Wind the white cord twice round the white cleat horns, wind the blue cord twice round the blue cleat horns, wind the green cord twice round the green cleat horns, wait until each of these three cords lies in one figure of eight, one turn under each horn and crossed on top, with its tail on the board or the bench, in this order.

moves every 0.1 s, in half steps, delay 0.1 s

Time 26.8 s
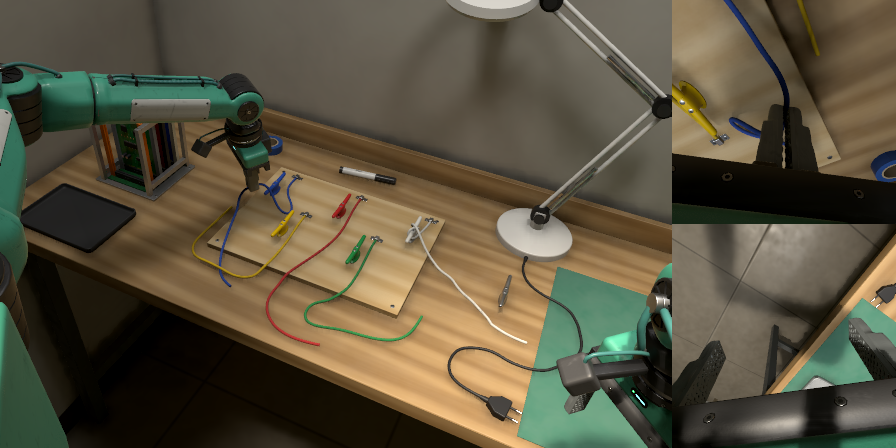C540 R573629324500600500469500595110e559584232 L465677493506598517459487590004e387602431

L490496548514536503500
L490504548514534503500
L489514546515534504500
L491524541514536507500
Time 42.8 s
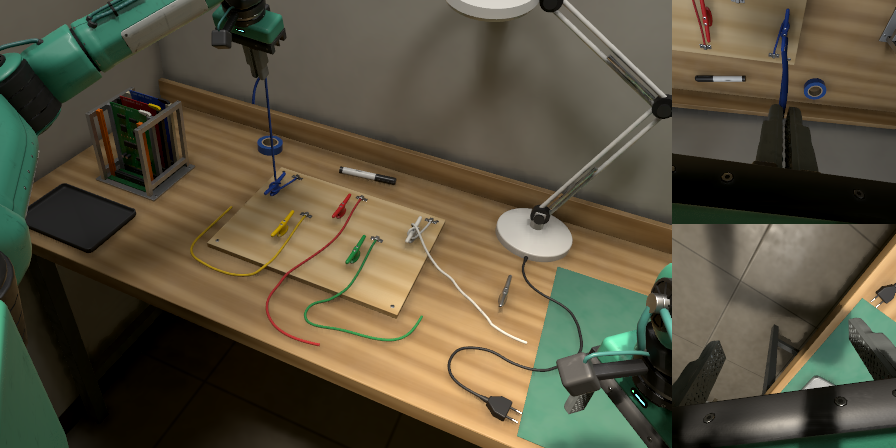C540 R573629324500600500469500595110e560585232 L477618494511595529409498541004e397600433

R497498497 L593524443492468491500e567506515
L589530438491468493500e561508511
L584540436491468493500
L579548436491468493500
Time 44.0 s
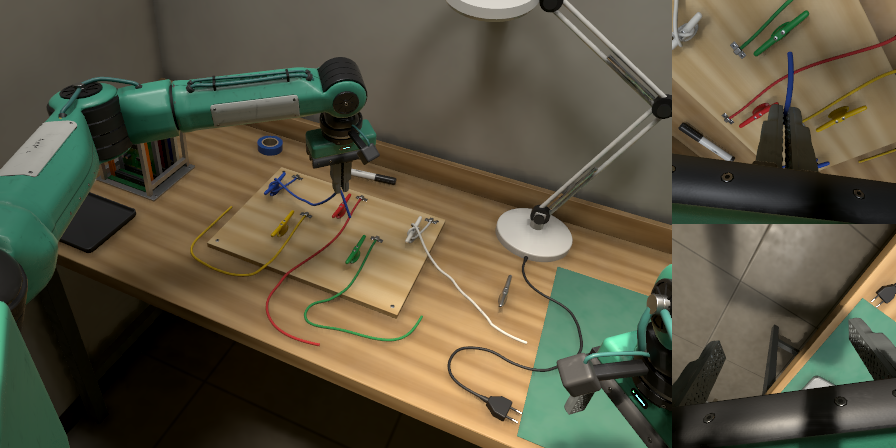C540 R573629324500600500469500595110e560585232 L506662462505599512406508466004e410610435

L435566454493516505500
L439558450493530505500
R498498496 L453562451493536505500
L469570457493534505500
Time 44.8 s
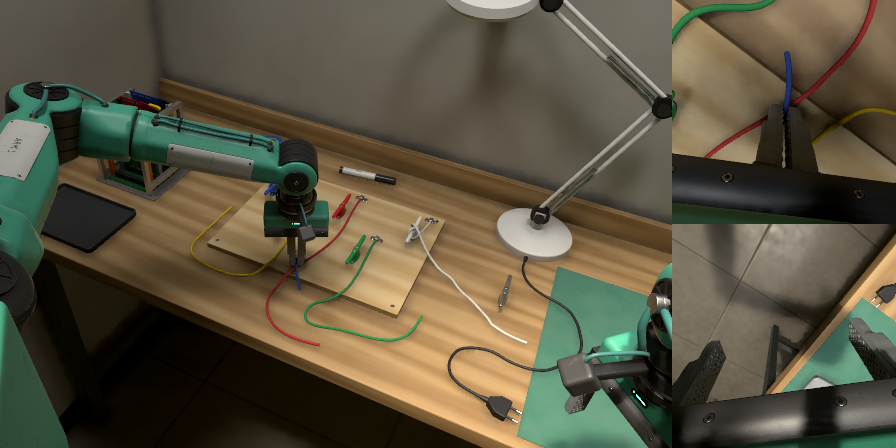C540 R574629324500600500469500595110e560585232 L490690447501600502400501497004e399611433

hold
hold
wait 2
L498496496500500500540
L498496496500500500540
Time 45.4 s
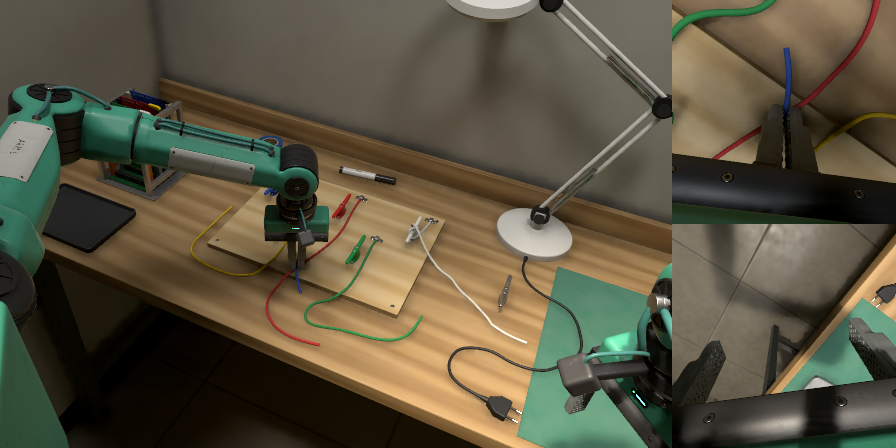C540 R573629324500600500469500595110e560585232 L490690446501600502400501498004e400611433

L499496498500500500540
L499498498500500500540
L499498498500500500540
L499498498502500499540
L499496498502500499528
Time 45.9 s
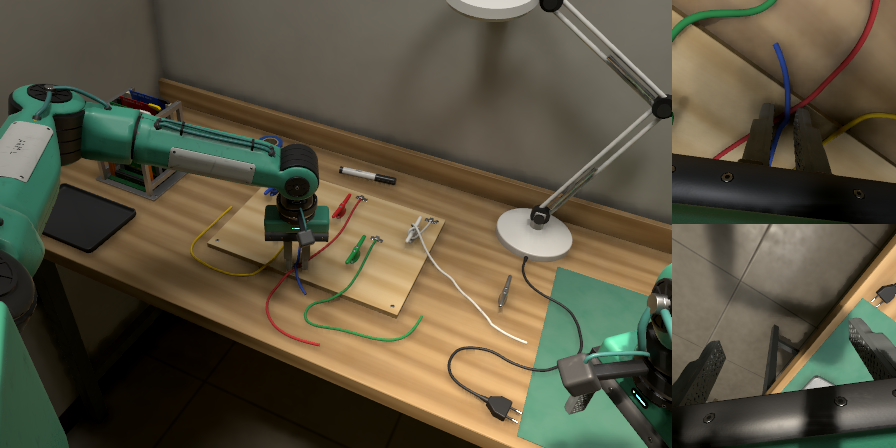C540 R573629324500600500469500595110e560585232 L490690446501600503400501498040e400611433

L498496496500500500500
Le505494502
L499498498
hold
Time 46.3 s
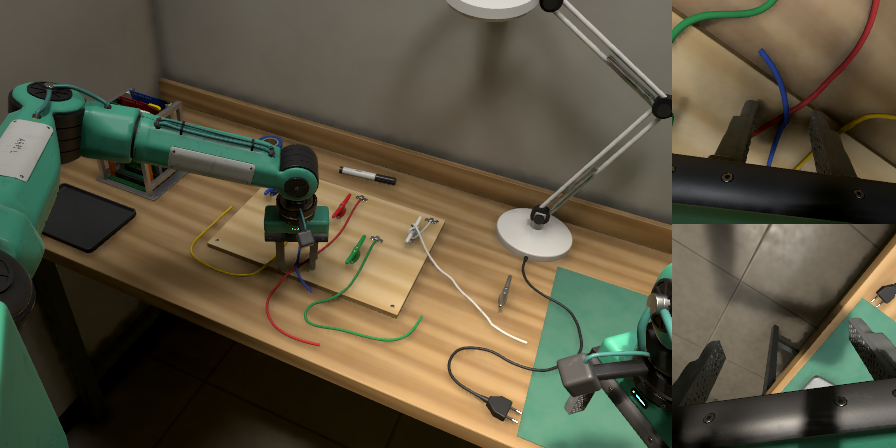C540 R573629324500600500469500595110e560585232 L490690446501600503400501498046e400610434

hold
L501476497500502500500
L504440494500506500500
L521416482500516500500
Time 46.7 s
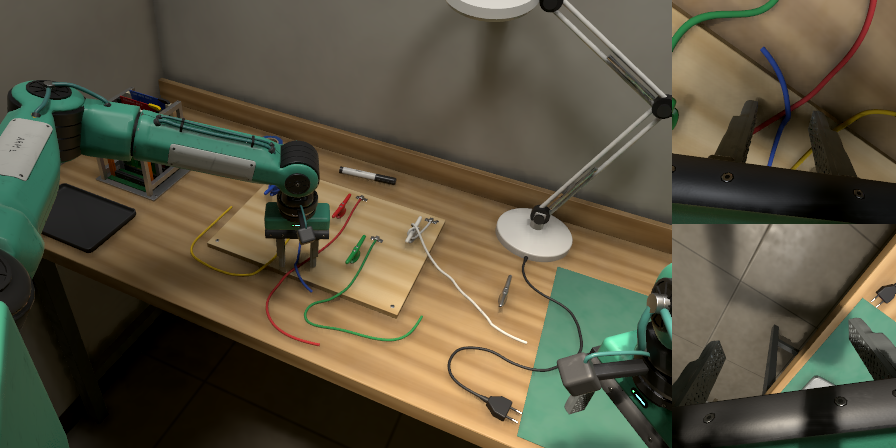C540 R573629324500600500469500595110e560585232 L491684446501600502400501500046e399609433

L546414465498528501500
L571426452499542503500
L586442446501554502500
L593458438501562502500
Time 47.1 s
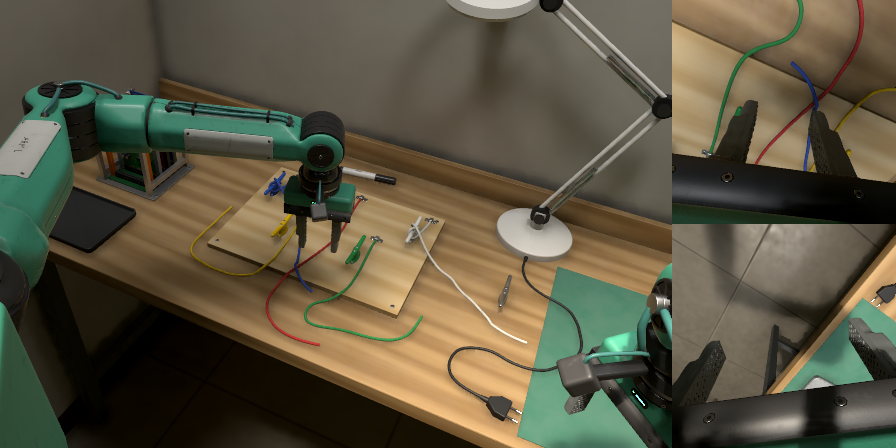C540 R574629324500600500469500595110e560585232 L505669437501600502404500530046e410611435

L596472435498562501500
L598488434498558501500
L599502436500554500500e607520487
L597518437500552500500e607518480
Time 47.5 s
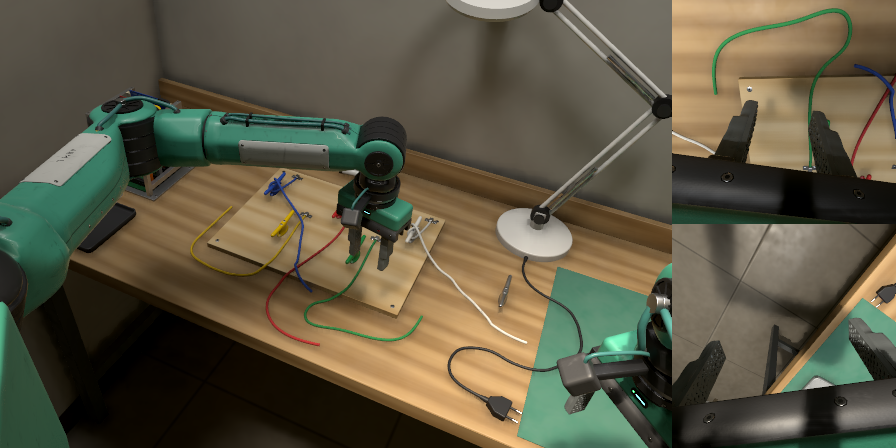C540 R573629324500600500469500595110e560585232 L526666424500600500427500568046e433616433

L595530438500550500500e606520474
L571526452502538499500
L531510476
L504500494
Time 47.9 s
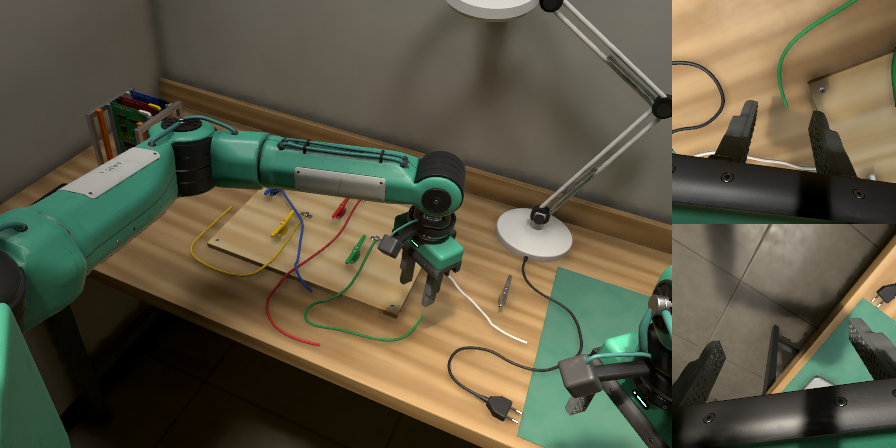C540 R574629324500600500469500595110e560585232 L541671414500600501448499585046e448619429

hold
L497498499500500500500
hold
hold
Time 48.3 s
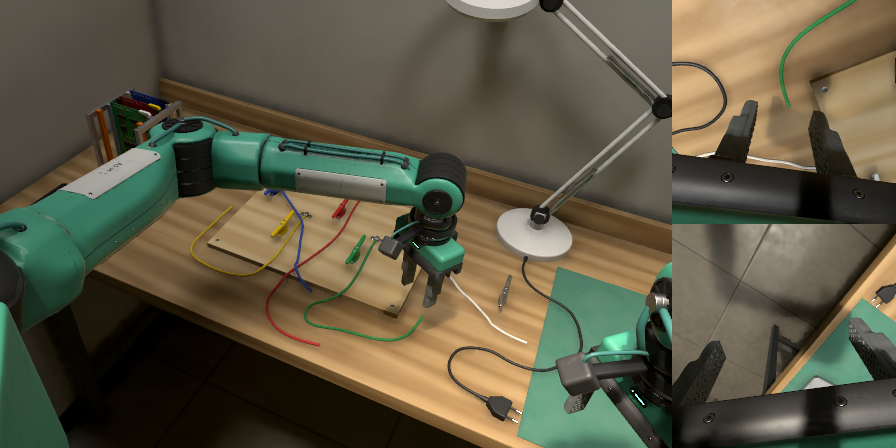C540 R573629324500600500469500595110e559585232 L541671414500600500448500585046e448619429

L493530490500498500480
L487562484498496501500
L486574482500496500500
L489570485499496498500
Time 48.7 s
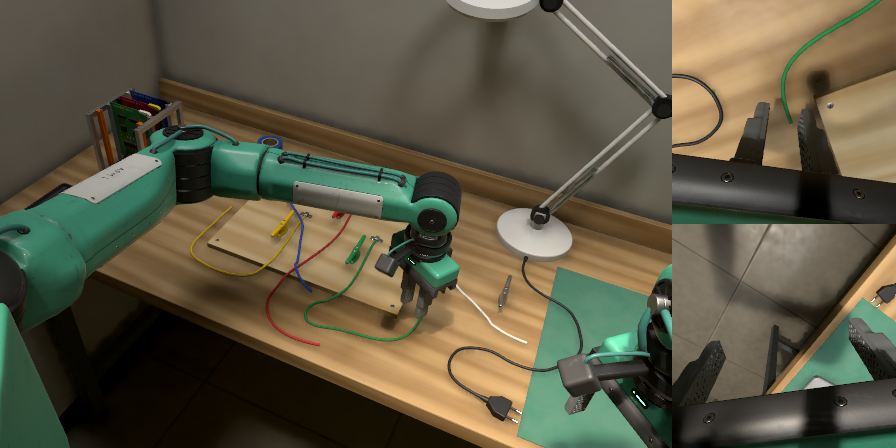C540 R573629324500600500469500595110e559585232 L539682412500600500446500584026e447623429

L493560488
L495550493
L496538495
L497530497
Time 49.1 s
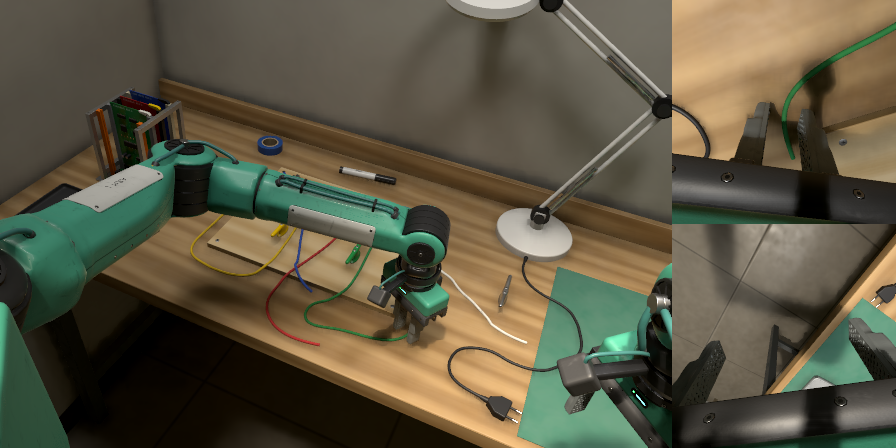C540 R573629324500600500469500595110e559585232 L538694410500600499445501583026e446628428

L499514498
L499508498
hold
L499508498500500500500
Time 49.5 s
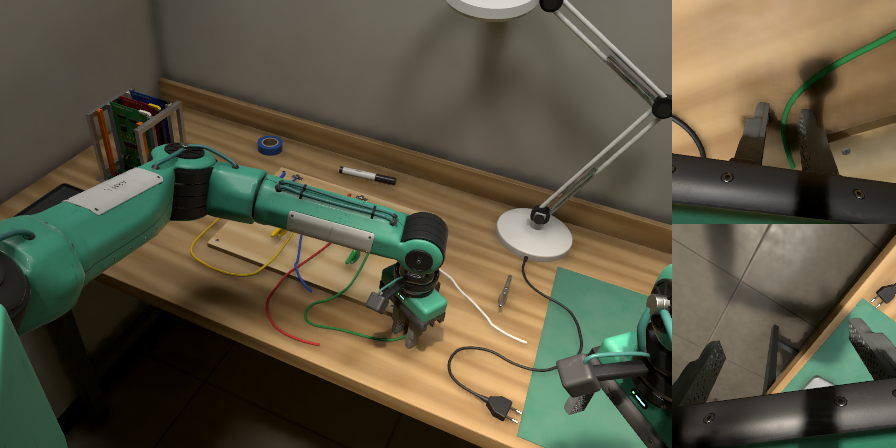C540 R573629323500600500469500595110e559585232 L538695410500600500445500583026e447629428

L499508498500500500474
L499504498
L498500496
L498500496
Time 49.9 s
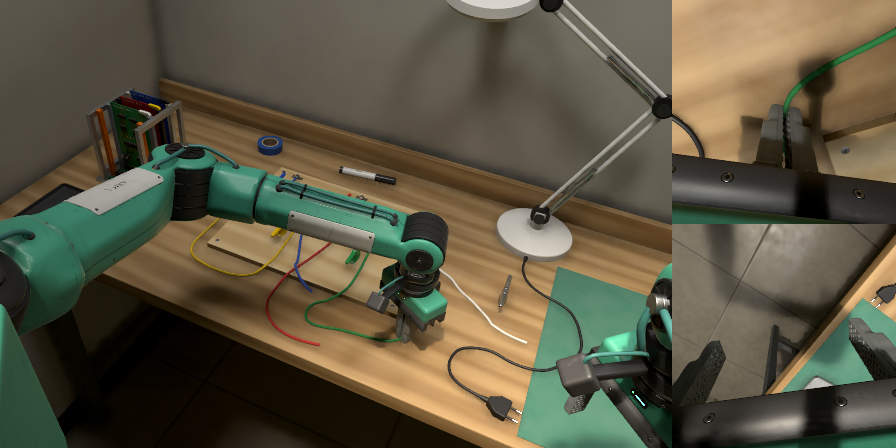C540 R573629324500600500469500595110e559585232 L538695411500600500445500583004e447629428

hold
hold
L496462495502510499500
L491424493504522498500e491468510
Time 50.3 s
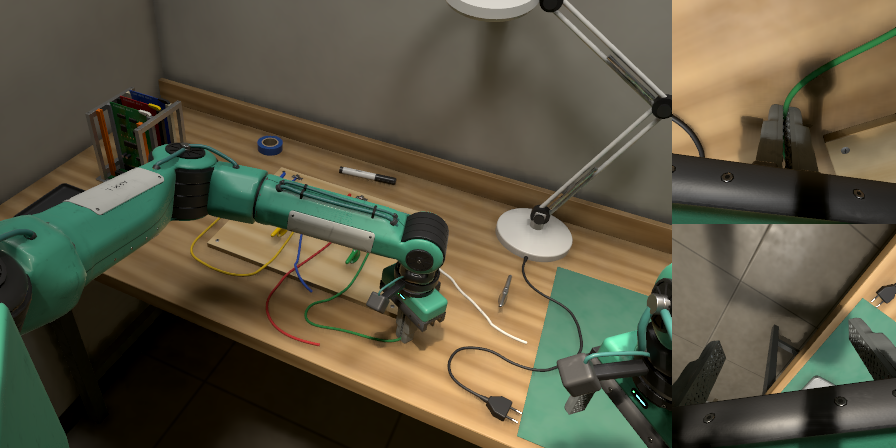C540 R574629324500600500469500595110e559585232 L538693410500600500447500585004e446628428

L478398494507530495500e481452517
L464394496509532496500
L451398497512534497500
L442404497512534497500
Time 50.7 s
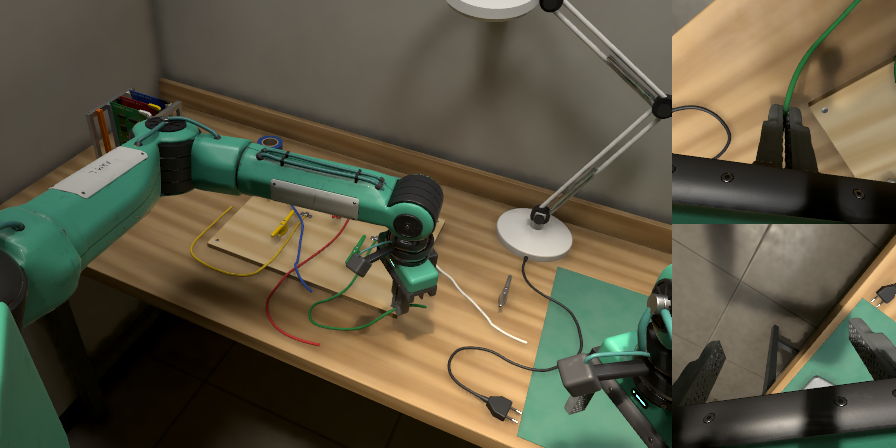C540 R573629324500600500469500595110e560585232 L531671410504600506469495595004e438618432

L434406493512532497500
L429408491512532497500
L425414488513534499500
L421420488513534501500
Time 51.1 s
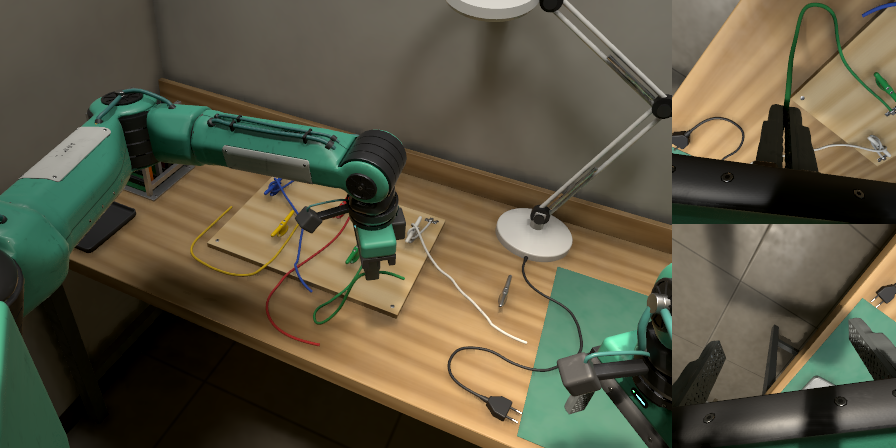C540 R573629324500600500469500595110e560585232 L516652409510599514493487599004e424610435

L413438500512534502500
L404462515510534504500
L399488534510536504500
L401506549509536505500
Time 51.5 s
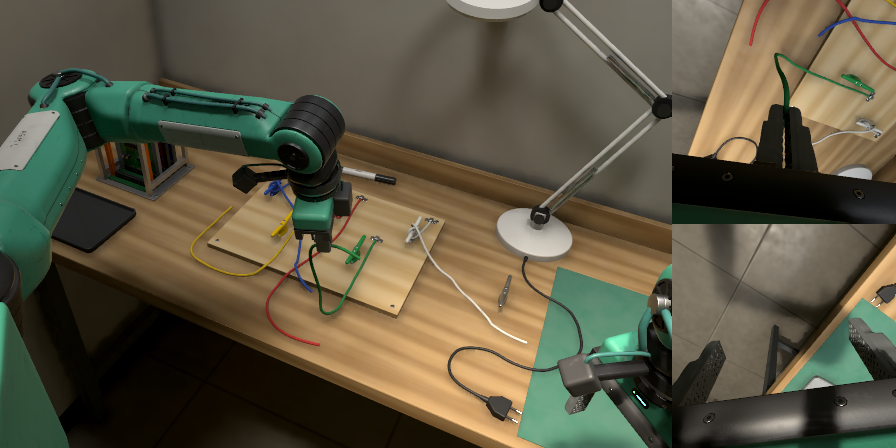C540 R573629324500600500469500595110e560585232 L496643413513597519520478596004e403604434

L409518561509534505500
L417522570509532505500
L428520581511532506500
L438516589511534506500e425482467
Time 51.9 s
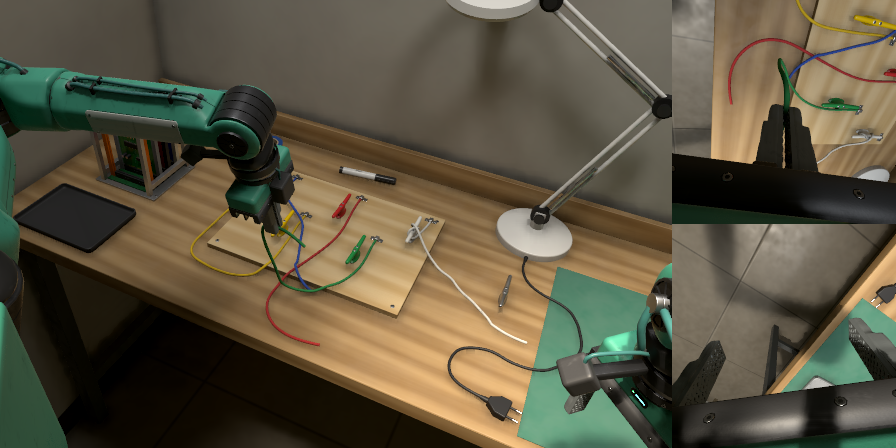C540 R573629324500600500469500595110e560585232 L478648428514596522544474586004e378597427

L450510597513534505500
L464500604514534503500
L481488608517534504500
L494474607518534506500
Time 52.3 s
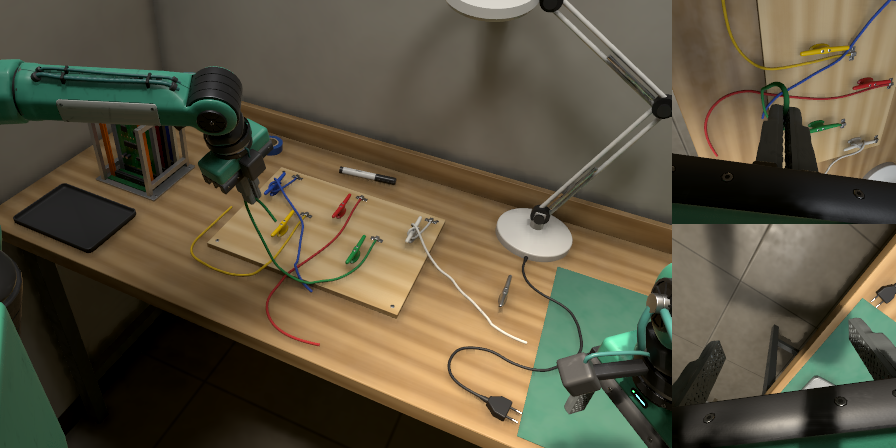C540 R573629324500600500469500595110e560585232 L471649451518595527565468569004e368594422

L509458603516532506500
L521446595514532507500
L532436586514532507500
L540428579514532507500
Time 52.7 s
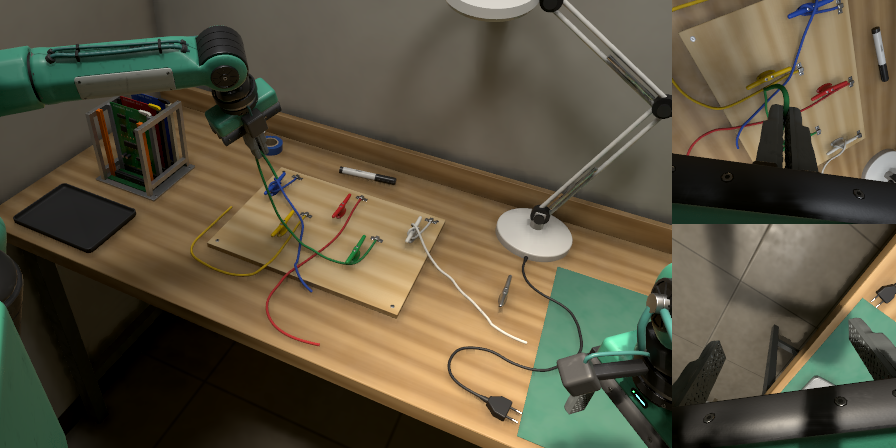C540 R573629324500600500469500595110e560585232 L474639473520593531581466547004e375596425

L551422568515532509500
L559420557515532509500
L571422544513534510500
L582426528512534512500
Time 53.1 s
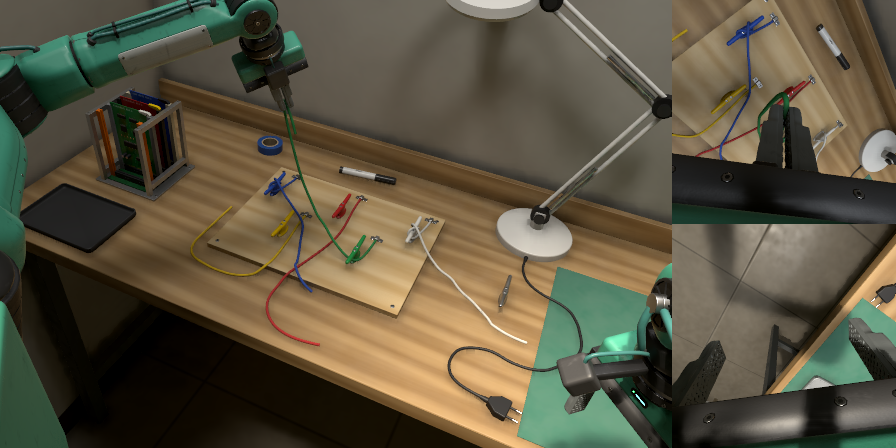C540 R573629324500600500469500595110e560585232 L487623487522591534592469522004e392600432

Re500504504 L593436504512534512500e614504523
Re499496507 L599448482512534512500
L599460462512534512500
L597472448510532513500
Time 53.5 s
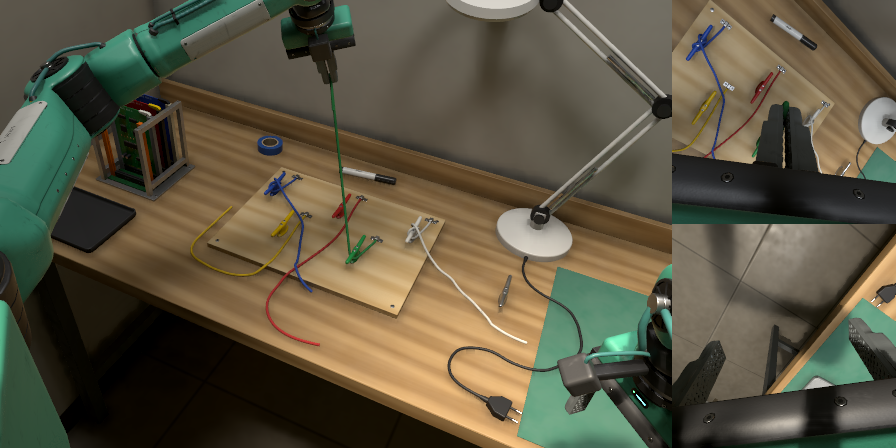C540 R574629324500600500469500595110e559584232 L508613485522591535597478495004e415601436

L593480437509532511500
L589490429509530511500
L584498421509530511500
L577504415507532512500
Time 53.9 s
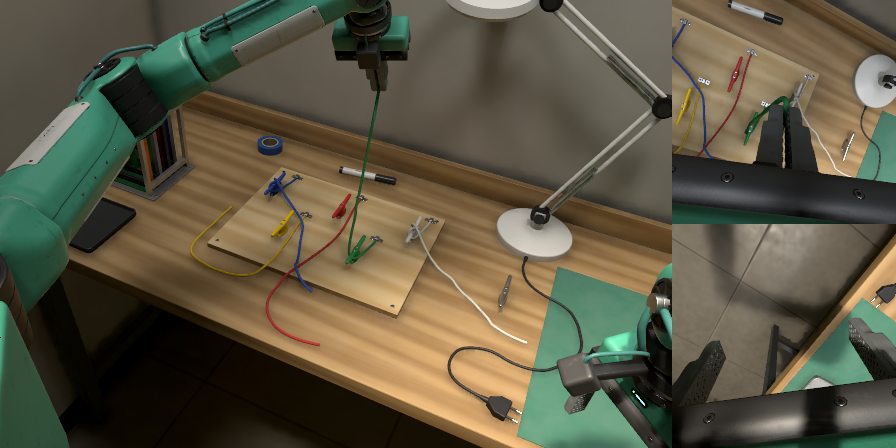C540 R573629324500600500469500595110e559584232 L527610470522591536595488472004e431600435

L572514413507532512500e558498488
L565526413507530510500
L557544419506524508500
L550564429503518507500
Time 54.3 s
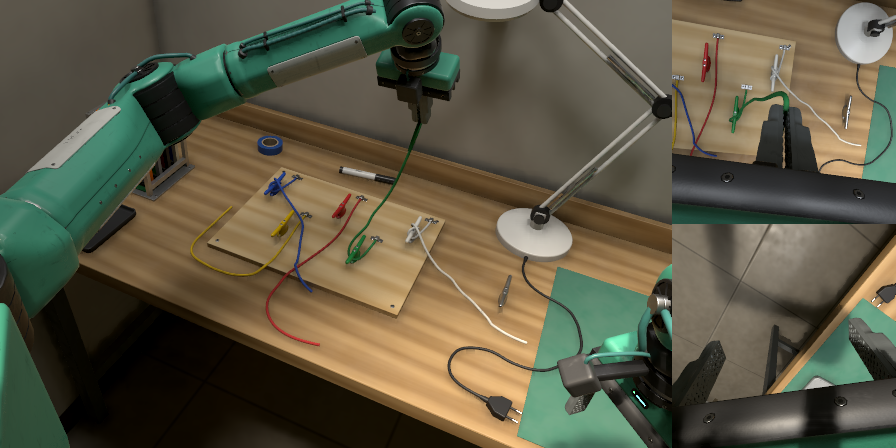C540 R573629324500600500469500595110e559584232 L542617452523591536587498451004e442601433

L544584444501514506500
L535586461500512504500
L519554479
L504516490
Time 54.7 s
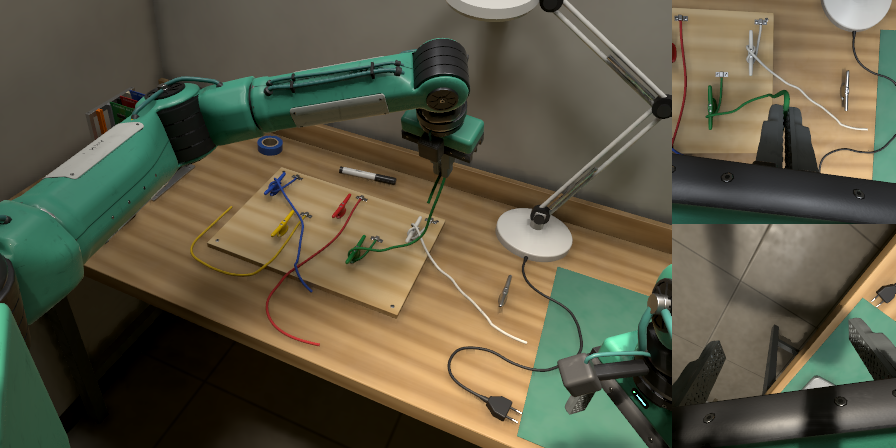C540 R574629324500600500469500595110e559584232 L549633444522591534583501444004e447607431

L498498494500500500500
hold
L499496498
hold
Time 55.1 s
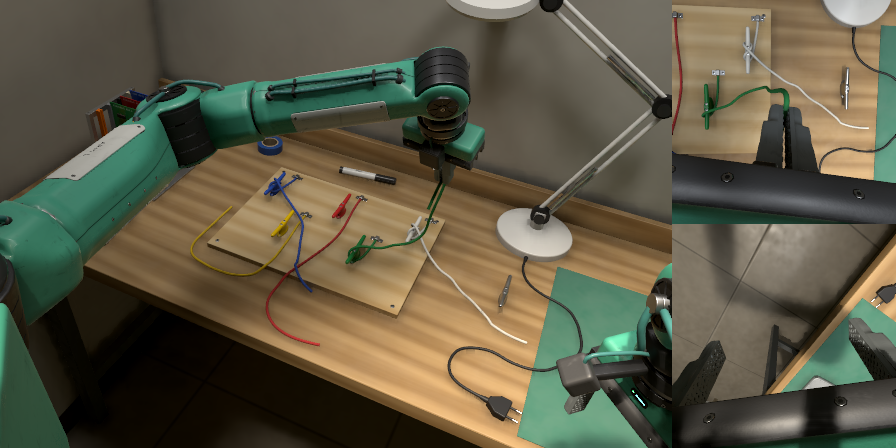C540 R573629324500600500469500595110e559584232 L549633443522591534583501444004e447607431

hold
hold
hold
hold
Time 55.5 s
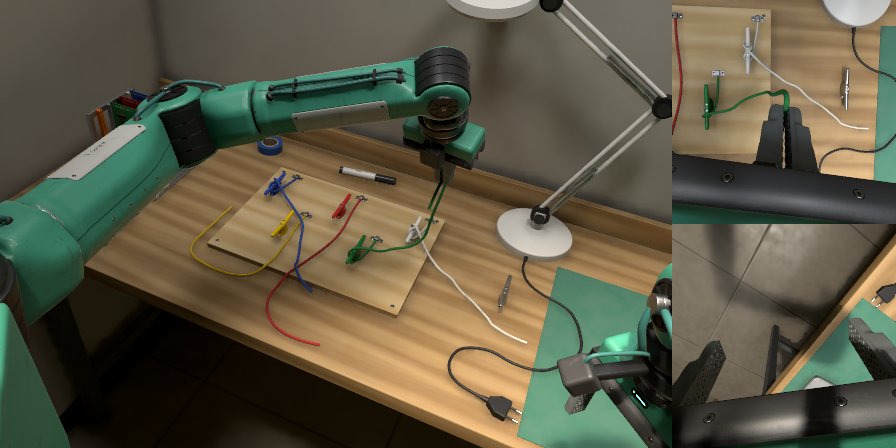C540 R573629324500600500469500595110e559584232 L549633443522591534583501444004e447607431

L499496498
L498502501
L499540509
L498580520499502503500
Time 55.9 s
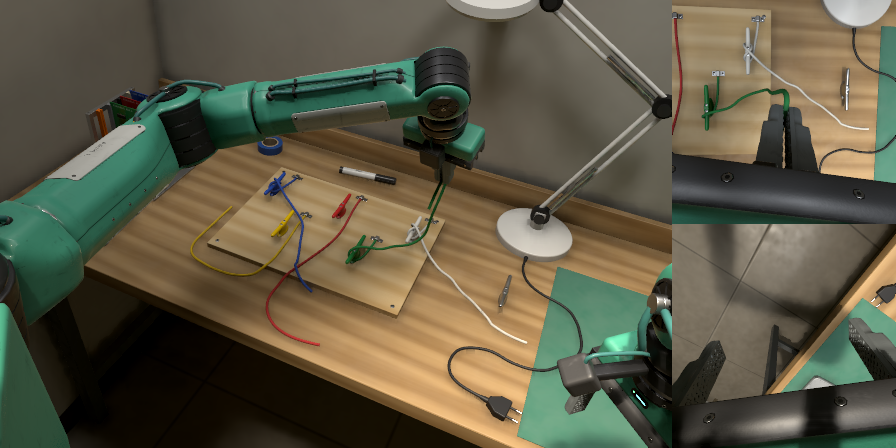C540 R573629324500600500469500595110e559584232 L549637444522591534583501444004e446609431

L488590544
L476578565498500501500e474518505
L461562577498500501500
L450548582498500501500
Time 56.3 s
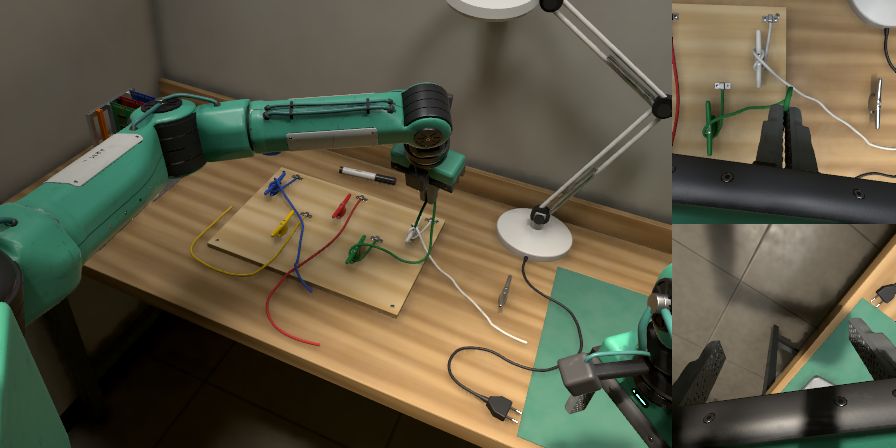C540 R573629324500600500469500595110e559584232 L545655458520592532582502443004e441613432

L440538582498500501500
L431530577
L416526564498500501500
L406520549
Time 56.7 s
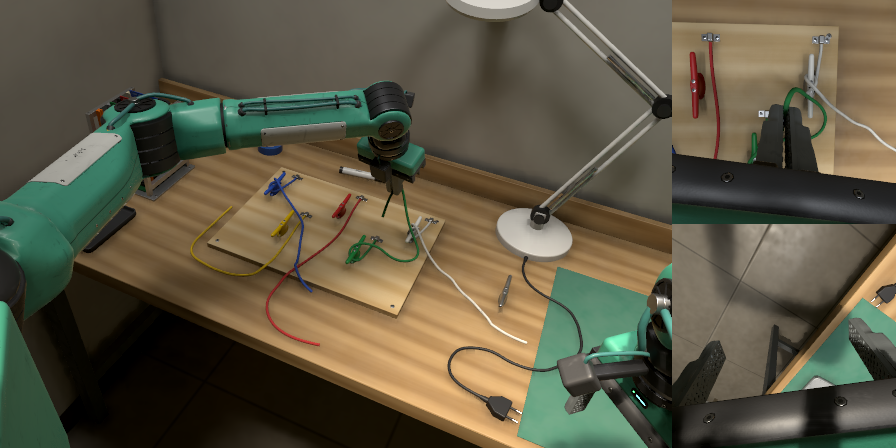C540 R574629324500600500469500595110e559584232 L530663475519593531582501443004e428614434

L395514525498500501500
L389508504
L389498484499500503500
L393488468497500503500
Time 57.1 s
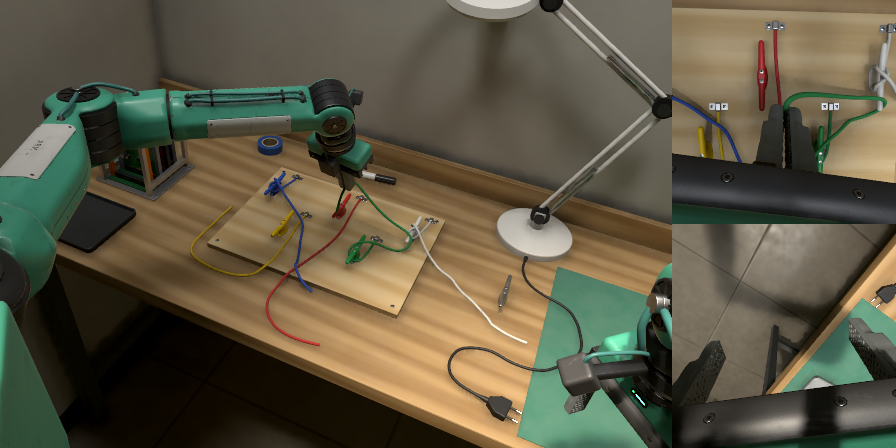C540 R573629324500600500469500595110e559584232 L507665477519593530582502443004e406610435

L402474453
L412460442494500502500
L424444435
L437430433494500502500
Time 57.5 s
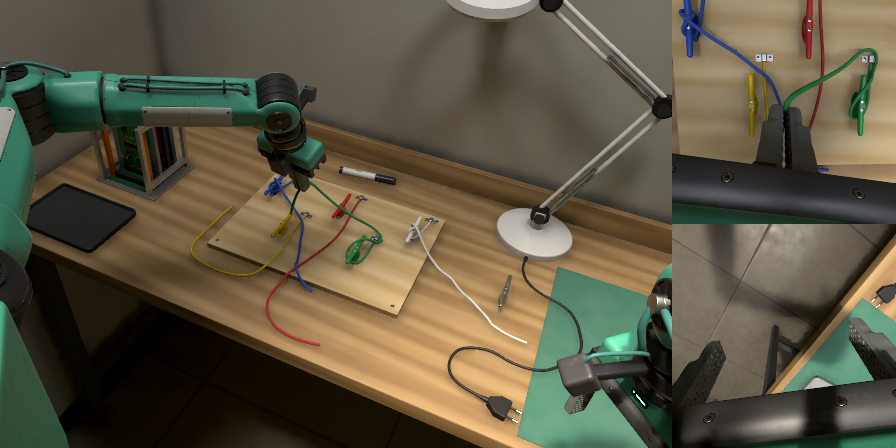C540 R573629324500600500469500595110e559584232 L487658466518594528582501443004e386600430

L449418437494500502500
L461410440495500504500
L477400447495500504500
L495396452
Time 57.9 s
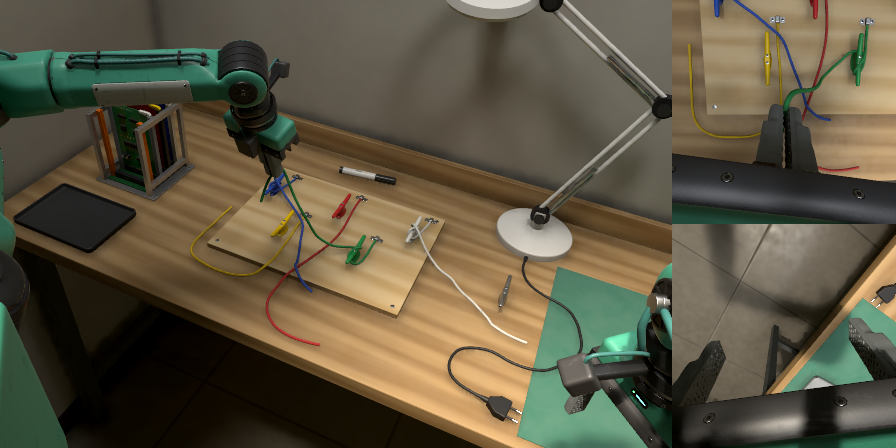C540 R573629324500600500469500595110e559584232 L479639454516595525582501443004e378595427

L526402463496498502500
L555412472496496502500
L582432483496490500500e621534540
L595444488497484497500e632526533
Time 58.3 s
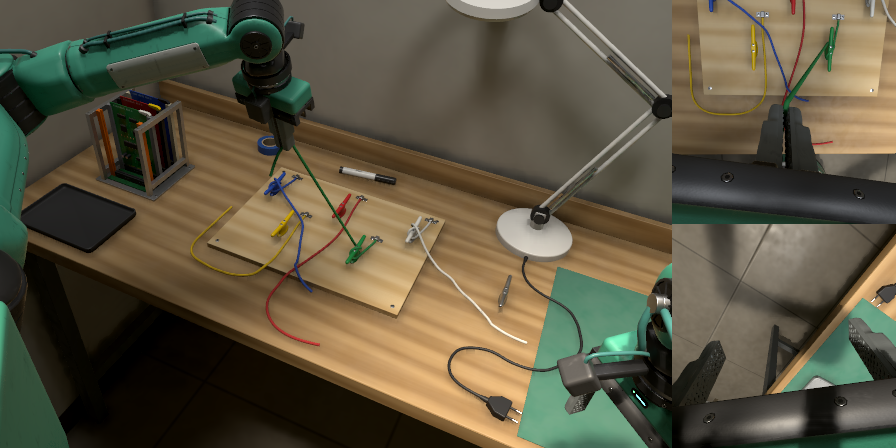C540 R574629324500600500469501595110e559584232 L490622449514596522584500446004e394601433

L603460486498482496500e634520523
L608474482498480496500e632518513
L609480471496476495500e628512504
L607494461495472493500
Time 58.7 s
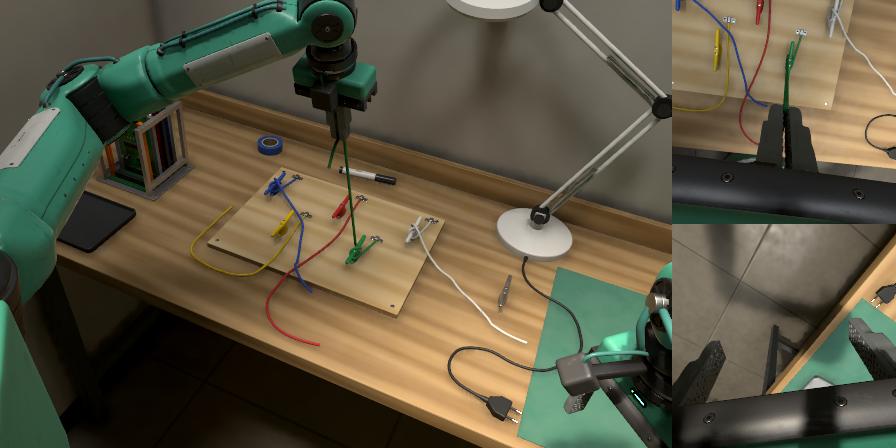C540 R573629324500600500469500595110e559584231 L512618446513597521591497460004e421604436

R499498498 L602510450495468493500
L596518439493464494500e598498486
R497498497 L588528430493464494500e584500484
L577536426493466494500e576512480
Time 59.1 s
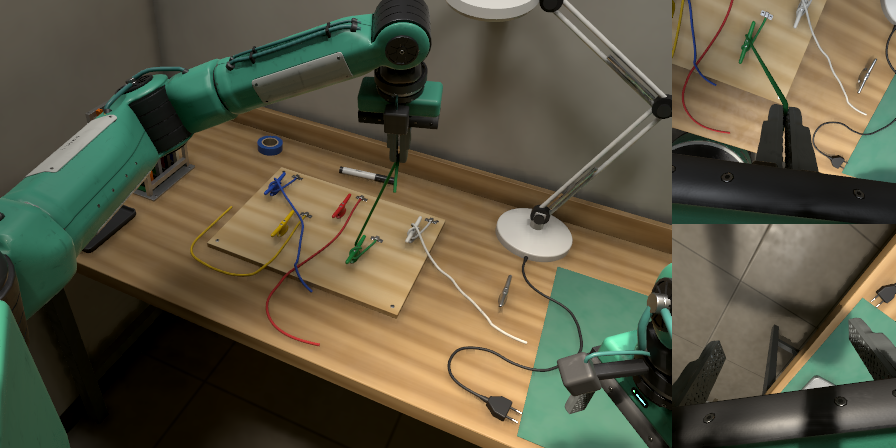C540 R573629324500600500469500595110e559584232 L533623434511597519598492485004e441605433

L567546423491466495500e571524478
L558554421490466496500e562530478
L545566422490466496500e550538479
L528576429490466498500e538538482
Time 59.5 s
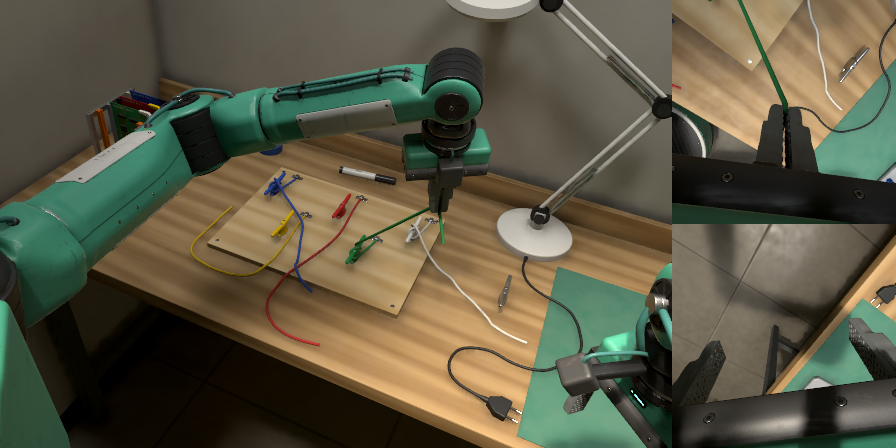C540 R573629324500600500469500595110e559584232 L546636418509598515599489512004e454611428

L503588442488464498500
L485598459489466500500
L472604475489470500500
L470606480490478502500
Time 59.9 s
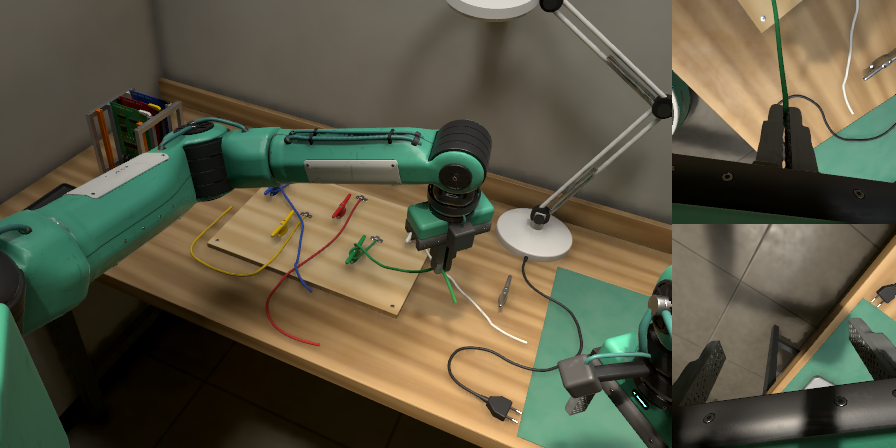C540 R573629324500600500469500595110e559584232 L544657408506599509593491537004e453621427

L480606478493490503500
R500498496 L493606473493502505500
L504602468493504505500
L510594467495504504500e520536481
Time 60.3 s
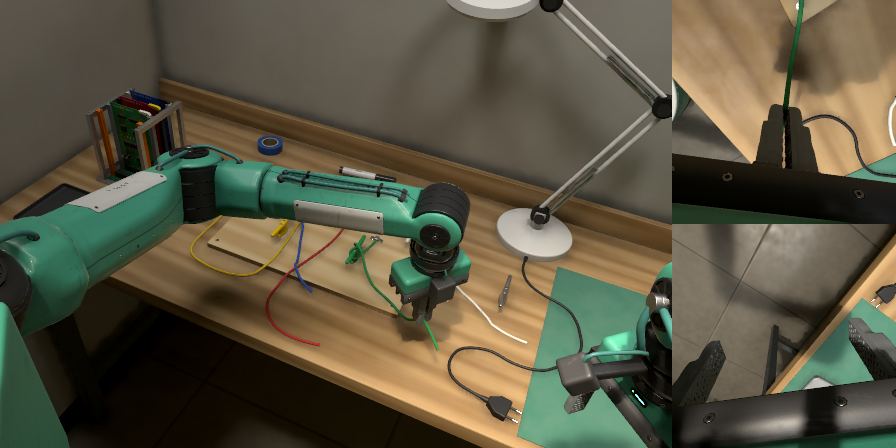C540 R573629324500600500469500595110e559584232 L542681403502600504592497540004e451631425

L509574475
L505552481498500501500
L502526488
hold
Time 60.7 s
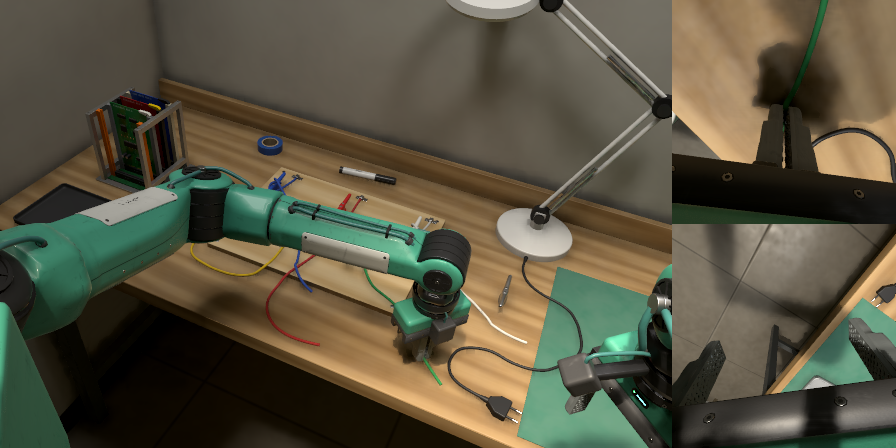C540 R573629324500600500469500595110e559584232 L544694399501600502592499539004e453636423

hold
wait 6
L501498497500500500536
hold
L498498496
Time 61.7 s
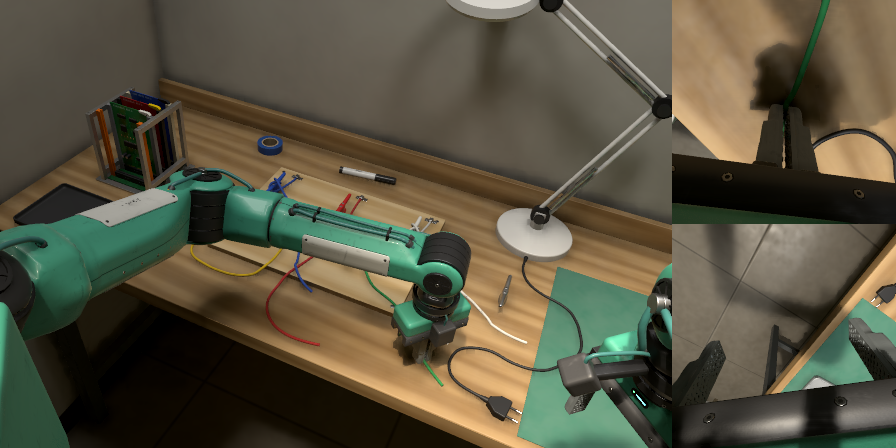C540 R573629324500600500469500595110e559584232 L544694399501600502592499539020e453636423

hold
hold
hold
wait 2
L496480495
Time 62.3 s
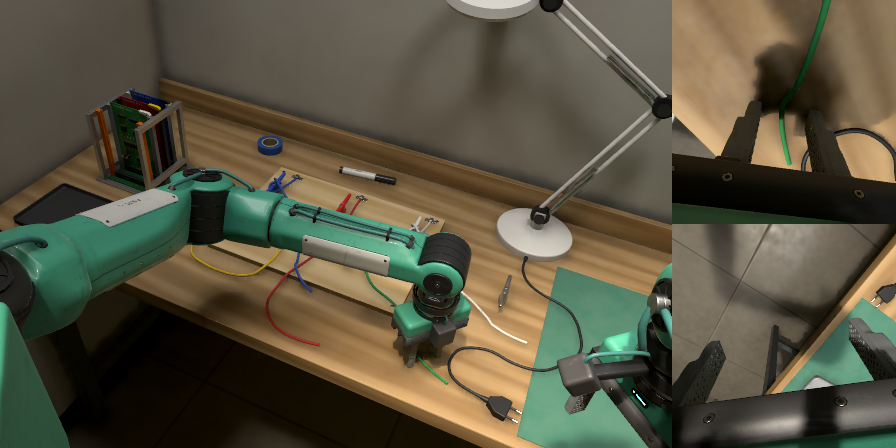C540 R573629324500600500469500595110e559584232 L544694399501600502592499539040e453636423

L492450491
L486424482
L476410475
L469406468498500501500
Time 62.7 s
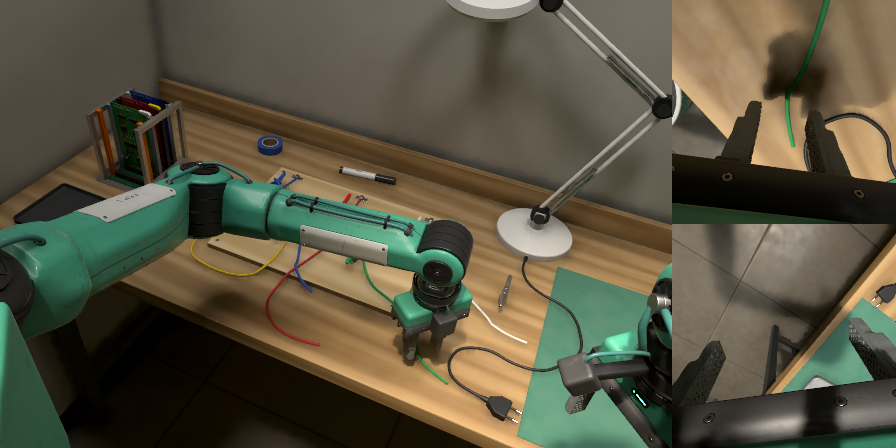C540 R573629324500600500469500595110e559584232 L542682397501600502592498539040e452632425

L463408459
L460410456
L457412455496500502500e501466508
L465432463e501464508
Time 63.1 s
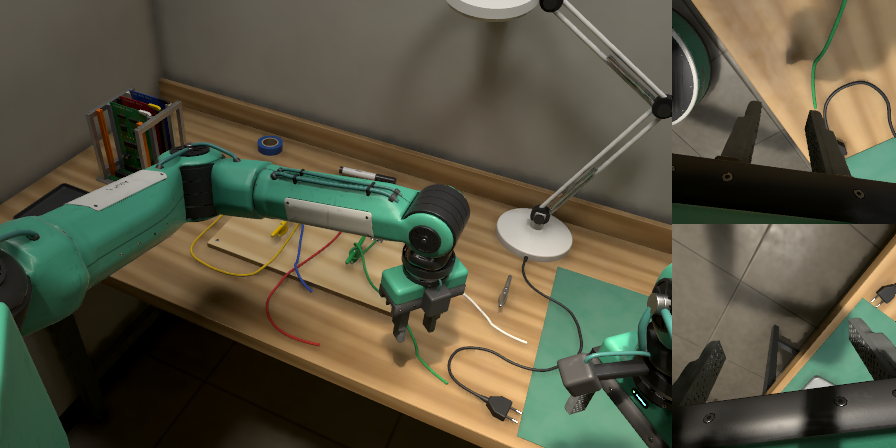C540 R573629324500600500469500595110e559584232 L534662389501600501592498539040e450625427

L483466481e502474506
Le506492499
hold
hold
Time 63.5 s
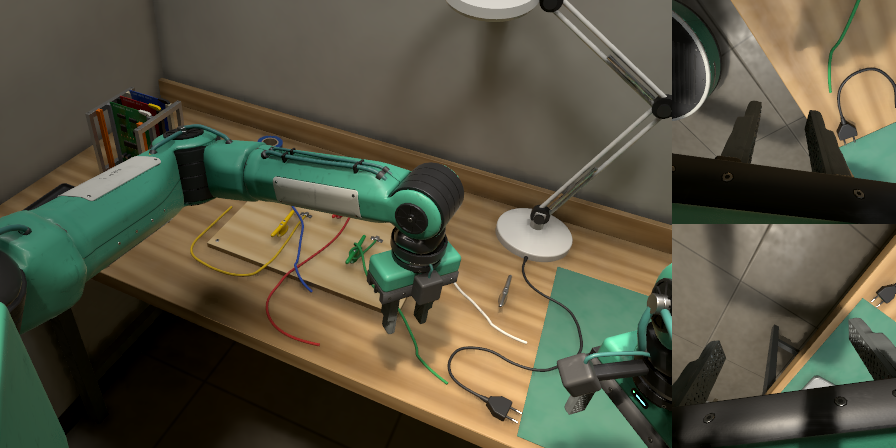C540 R573629324500600500469500595110e559584232 L531656386501600500592500539040e450622428

hold
hold
hold
hold
